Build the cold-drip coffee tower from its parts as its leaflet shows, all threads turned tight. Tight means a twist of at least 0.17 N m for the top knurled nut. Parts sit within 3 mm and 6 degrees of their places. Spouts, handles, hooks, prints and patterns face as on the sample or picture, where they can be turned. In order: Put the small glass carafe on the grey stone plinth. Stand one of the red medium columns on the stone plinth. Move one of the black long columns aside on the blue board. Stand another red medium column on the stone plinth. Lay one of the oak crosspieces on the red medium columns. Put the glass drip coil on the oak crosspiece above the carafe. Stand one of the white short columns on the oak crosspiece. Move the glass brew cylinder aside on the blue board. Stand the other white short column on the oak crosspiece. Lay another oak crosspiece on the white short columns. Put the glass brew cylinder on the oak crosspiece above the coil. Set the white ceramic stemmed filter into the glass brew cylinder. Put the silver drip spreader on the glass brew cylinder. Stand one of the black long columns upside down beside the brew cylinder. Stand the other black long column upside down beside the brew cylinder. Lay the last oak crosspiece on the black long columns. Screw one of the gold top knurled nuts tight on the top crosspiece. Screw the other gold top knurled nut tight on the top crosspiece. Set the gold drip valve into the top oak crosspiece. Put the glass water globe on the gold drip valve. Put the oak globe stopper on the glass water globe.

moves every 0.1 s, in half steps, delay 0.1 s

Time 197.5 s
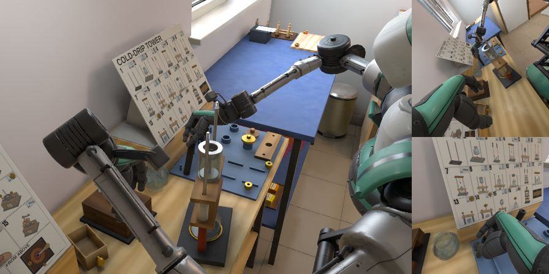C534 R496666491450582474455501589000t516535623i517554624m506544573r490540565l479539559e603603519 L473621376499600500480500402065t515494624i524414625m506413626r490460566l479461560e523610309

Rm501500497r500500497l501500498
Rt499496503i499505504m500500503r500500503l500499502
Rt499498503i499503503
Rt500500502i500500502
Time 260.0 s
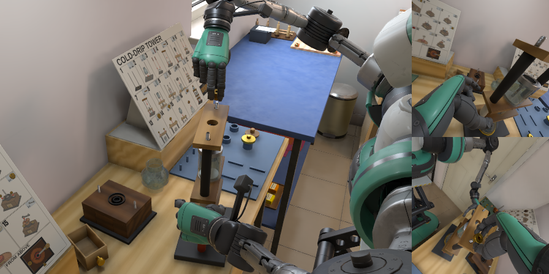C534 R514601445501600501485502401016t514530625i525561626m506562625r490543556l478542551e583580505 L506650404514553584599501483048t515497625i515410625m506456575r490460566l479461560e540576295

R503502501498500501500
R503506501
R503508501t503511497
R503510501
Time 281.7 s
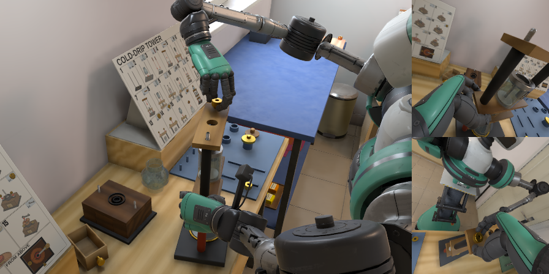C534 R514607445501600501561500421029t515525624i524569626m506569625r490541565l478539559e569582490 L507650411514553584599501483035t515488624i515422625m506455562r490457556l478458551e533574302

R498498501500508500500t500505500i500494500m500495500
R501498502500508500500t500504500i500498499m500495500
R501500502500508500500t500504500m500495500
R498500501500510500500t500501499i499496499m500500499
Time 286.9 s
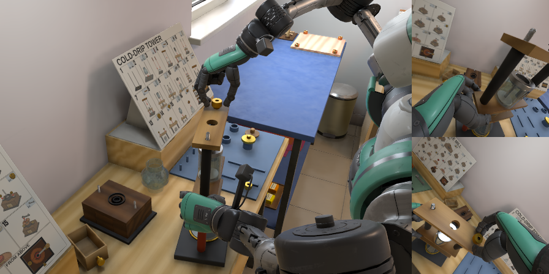C534 R514607445501600502400501502030t515525624i524569626m507569625r490541565l478540558e598558504 L507650411514553583599501483035t515488624i515422625m506455562r490457556l478458551e533574302

R497500502499398498500
R497500502499398498500r500500501
R498500501499398498500l500499501
R498502501497398499500e450546491
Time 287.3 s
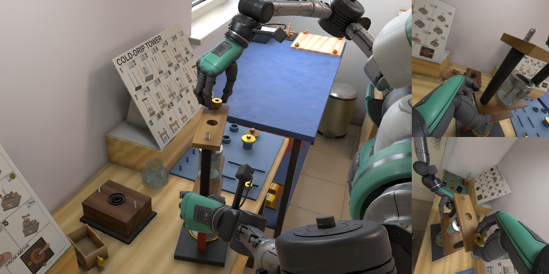C534 R514607445501600502425502434030t515525624i524569626m507569625r490540566l479540559e597571511 L507650411514553583599501483035t515488624i515422625m506455562r490457556l478458551e534574302

R497502499499398498500
R497500499499396498500
R499500498500396500500e423522449
R499502498500396500500
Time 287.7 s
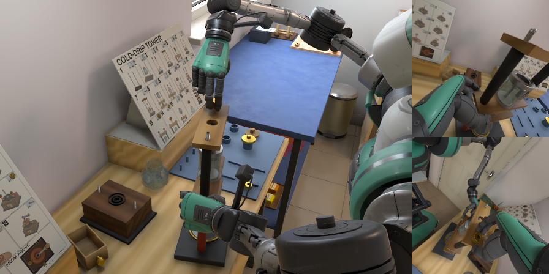C534 R514607445501600501488501401030t515525624i524569626m507569625r490540566l479539560e586580507 L507650411514553583599501484035t515488624i515422625m506455562r490457556l478458551e533574302

R501500497500400500500
R501502497502414499500e438502431
R499500498502432499500
R499500498502462499500
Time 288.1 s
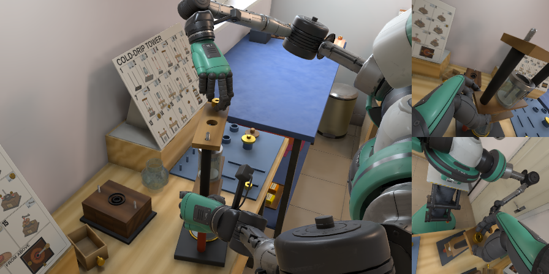C534 R514607445500600500552500414030t515525624i524569626m507569625r490540566l479539560e572583494 L507650411514553584599501483035t515488624i515422625m506455562r490457556l478458551e533574302

R500500500502486499500
hold
hold
R500498500501504502500t500503500i500495499m500497500
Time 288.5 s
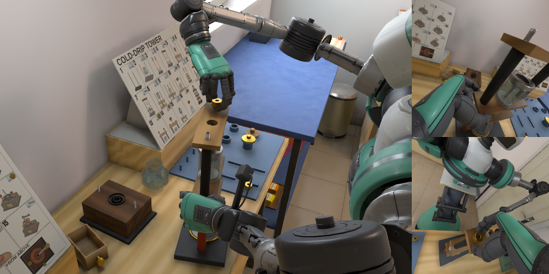C534 R513607445501600501561500421030t515525624i524569626m507569625r490540566l479539560e568582490 L507650411514553583599501483035t515488624i515422625m506455562r490457556l478458551e533574302

R502498499501506502500t500505500i500493499m500495500
R500500500500508500500t500505500i500494500m500495500
R500500500500508500500t500504500i499500500m500495500
R500500500500508500500t500504500i499501500m500495500
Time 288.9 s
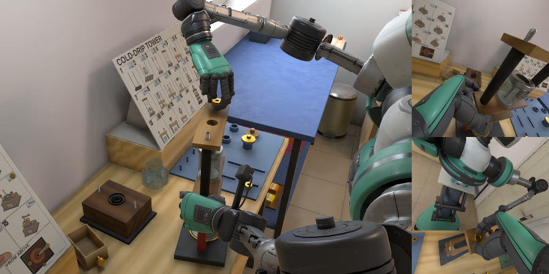C534 R514607445501600501558500418020t515529624i524565626m507564625r490540566l479539560e569582491 L507650411514553584599501483035t515488624i515422625m506455562r490457556l478458551e533574302

R500500500500512500500t500504500m500495500e509494511
R498500501500528500500t500502499i500497499m500499499
R499500503500548500500t501506498i500494499m499497498r500500498l500501498
R502500503500574500500t501510497i499493499m499495497r500500497l501500497e549498559
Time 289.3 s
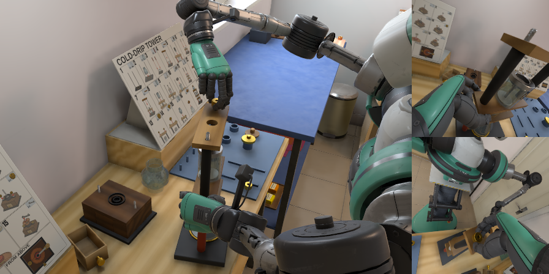C534 R513607445501600501545501411018t515531624i524565625m507562626r490540566l479539560e571582493 L507650411514553584599501483035t515488624i515422625m506455562r490457556l478458551e533574302

R502500503500594500500t502511497r500500497l501501497
R502498503498606501500i499494498m500495498r500500497l501501497e580486568
R503498501498608501500r500500497
R503498501498610501500r500500497l500500498e578464541
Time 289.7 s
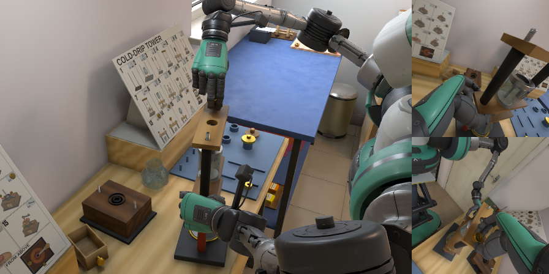C534 R514607445501600502480502402016t514532624i524564626m506561625r490540562l479540556e583581506 L507650411514553584599501483035t515488624i515422625m506455562r490457556l478458551e533574302

R503498501499610503500r500500497l500500498
R503498498499608503500
R503498498498608501500r500501497l500501498e541436491
R502498496500608500500
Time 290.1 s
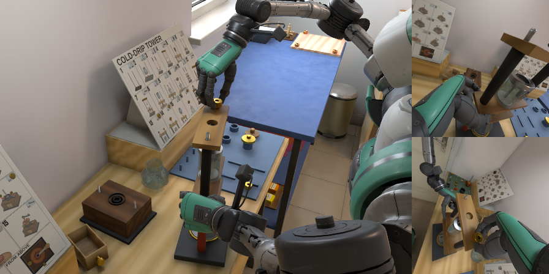C534 R514608446502600501417502445016t514531624i524564625m506561625r490540559l479540554e597573511 L507650411514553584599501483035t515488624i515422625m506455562r490457556l478458551e533574302

R502498496501610502500
R501498494501610502500t504511497r499501499l500501498e486428443
R500498496501610502500
R500498496503610501500e460436414
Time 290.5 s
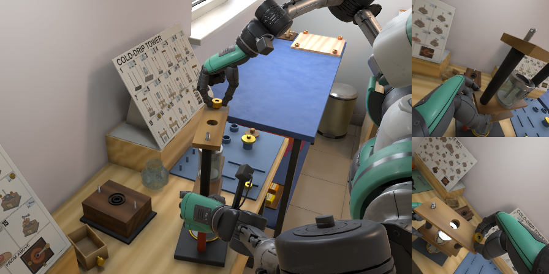C534 R514608446501600500402501519016t513531624i524564625m506561625r490542557l478542551e599558504 L507650411514553583599501483035t515488624i515422625m506455562r490457556l478458551e533574302

R497498495503610501500r500501499
R497498495502610499500e449458400
R497498495500608500500
R495498496503608501500
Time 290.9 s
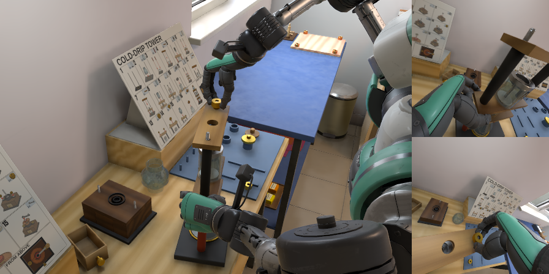C534 R515607446501600500444501583016t514531624i524563625m506561625r490542556l478542551e590548487 L507650411514553583599501483035t515488624i515422625m506455562r490457556l478458551e533574302

R495500496502606499500e444504415
R496498498502594499500
R496498498502574499500
R497498499502542499500
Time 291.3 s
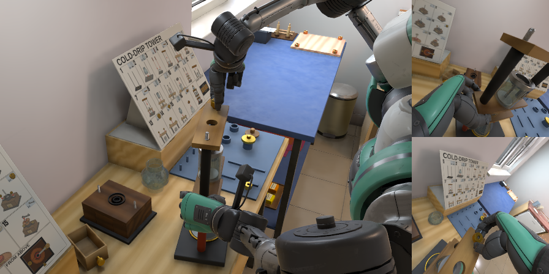C534 R514607445501600501510499600016t514531624i524564625m506561625r490542556l478542551e580548471 L507650411513553584599501484035t515488624i515422625m506455562r490457556l478458551e533574303

Rt505511497i499494498r500501500
hold
hold
R497498499
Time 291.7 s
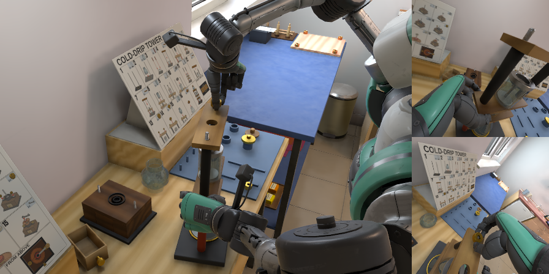C534 R514607445501600501521499598016t514531624i524564625m506561625r490543556l478542551e577549467 L507650411513553584599501484035t515488624i515422625m506455562r490457556l478458551e533574302

R498500501
hold
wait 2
R497498499500496500500t503508498i499496499m500497499
R496498500500490500500t501502500i500499500m500499500
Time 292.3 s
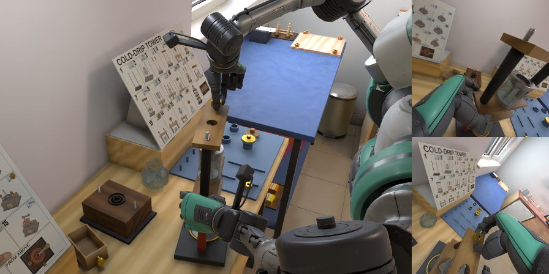C534 R515607445501600501521499598016t514531624i524564625m506561625r490543556l478542551e577549468 L507650411513553584599501484035t515488624i515422625m506455562r490457556l478458551e533574302

R496498500500474500500t500499500i500501500m500501500
R497498499500456500500t500499500i500501500m500501500
R498500501500432500500t501498500i500502500m500502500
R500500500500412500500t501498500i500503500m500502500e544488560
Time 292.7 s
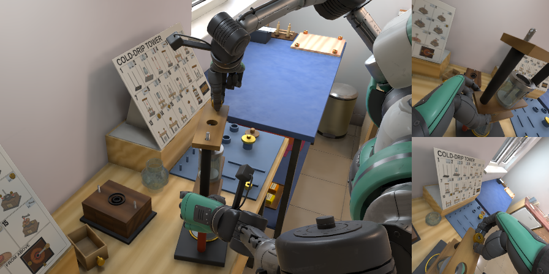C534 R514607445501600501504499600020t514529624i524565625m506563625r490543556l478542551e579548471 L507650411514553584599501483035t515488624i515422625m506455562r490457556l478458551e533574302

R501498502500402500500t500496500i500503500m500503500
R503498501500400500500i500501500m500503499
R501500502500400500500m500503500r500499502l500499501e550520584
R501500502500400500500i500501500r500498503l500498504
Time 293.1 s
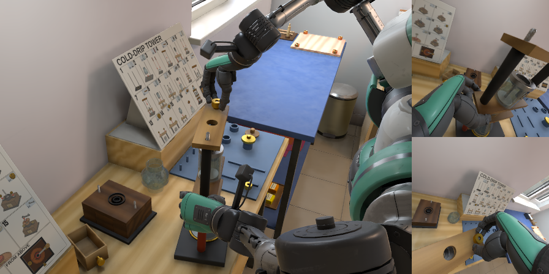C534 R514607445501600501442500581026t514526624i524568625m506566625r490543556l478542551e588548485 L507650411514553584599501483035t515488624i515422625m506455562r490457556l478458551e533574302

R501498502500402500500t501499500i500501500r500497504l501498506
R499500503500402500500m500501500r500499506l500500504e539552577
R498500501498400501500r500500504l500500502
R498500501497400499500r500500504l500500502
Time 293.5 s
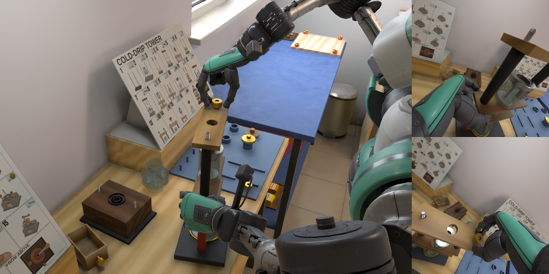C534 R514608445501600502403501523029t515525624i524569625m506568625r490540561l478540556e597556501 L507650411514553584599501483035t515488624i515422625m506455562r490457556l478458551e533574302

R499500503499402498500e508562542
R498500504499402498500r500500502
R497500502500400500500l501500501
R497502502500400500500r500500501
